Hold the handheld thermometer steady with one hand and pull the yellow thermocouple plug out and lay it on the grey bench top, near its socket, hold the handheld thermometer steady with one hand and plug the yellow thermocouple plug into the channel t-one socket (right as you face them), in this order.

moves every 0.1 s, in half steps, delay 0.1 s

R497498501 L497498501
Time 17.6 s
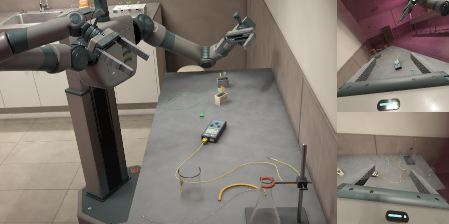C527 R470624578580552471465501406128e337603569 L561654683457513411414522545128e541698787

B499499505
B497496518
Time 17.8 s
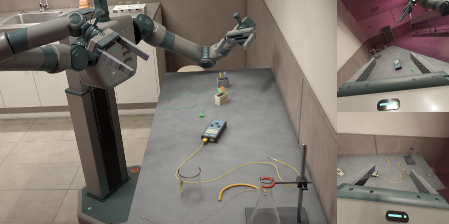C527 R470624578580552471465501406128e337603569 L561654683457513411414522545128e541698787

B493491535
B491487549
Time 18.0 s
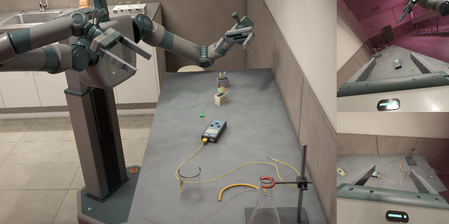C527 R474624579581552474469501405128e340603568 L561654688460513409412522542128e539698790

B489484560
B488483566
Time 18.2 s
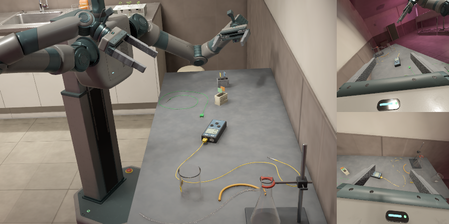C527 R481624584583552480476501403128e347603562 L559654699467513406409522535128e530698798

B488483566
B489484561
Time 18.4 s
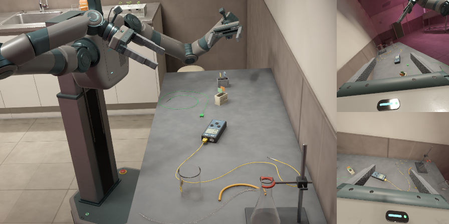C527 R489624590584552489486501401128e358603555 L555654712477513404406522526128e517698808

B491487551
B493491537
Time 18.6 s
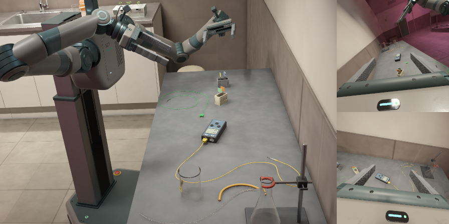C527 R496624596585552496495501400128e370603549 L551654724486513402404522517128e504698816

B496495520
hold
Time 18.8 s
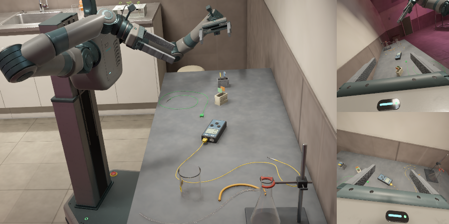C527 R500624600585553500500501400128e377602546 L549654730490513401403522512128e495698820

hold
R499500502500500500490 L498500499500500500497
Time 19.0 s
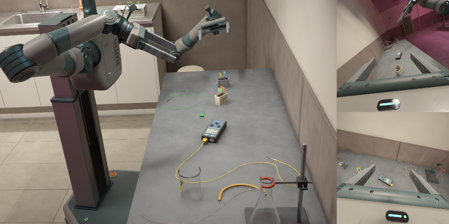C527 R500624600585552501500501400128e379602546 L548654730491513401403522512128e493698821

R500506500499496502500 L497502492502500501500
R503516497496492505491 L496506479504500500497
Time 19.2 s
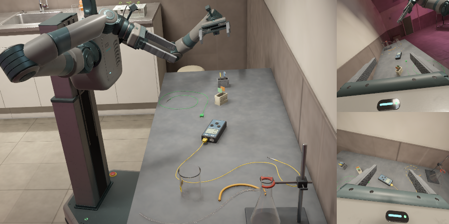C527 R501624600585553501500501400118e379603546 L549654730491513401403522512125e493698821

R513536495494484510500 L496514453511502500500
R524558490489478515490 L496522427515504500496
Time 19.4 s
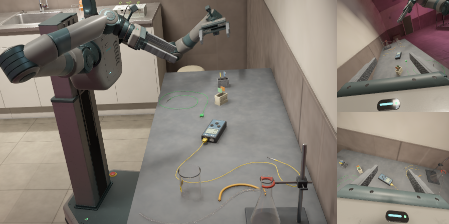C527 R501625600584554502503500400108e379603546 L548654729491514401403522512122e493698821

R531578487487470521500 L496532399522504498500
R536592487485464522490 L495540381527506498497
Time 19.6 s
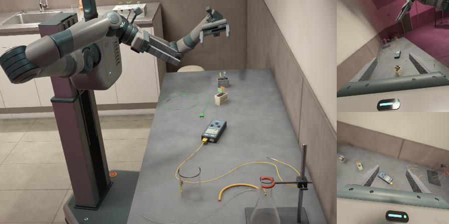C527 R503630599581558506509497400098e380604545 L548656722489518402403521515118e496697819

R536598487484462524500 L493544371529506499500
R536602487483460525490 L492546367529506499497
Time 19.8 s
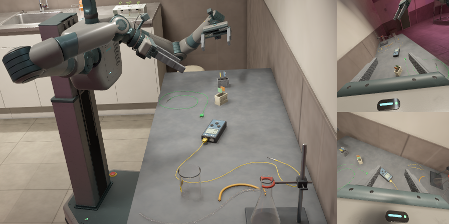C527 R506638598577563511519494402089e382604545 L548660713488526404404520518115e500696815

R534602486483460525500 L492548367529504499500
R533604488483460525491 L492550367529504499497
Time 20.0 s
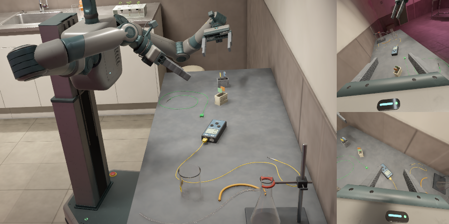C527 R509646597570569516530491405079e386602545 L548664702486533407404519521112e505694809

R533604488483458525500 L492552369529504499500e557482398
R531604489481458525490 L490552368531504498496e554480390
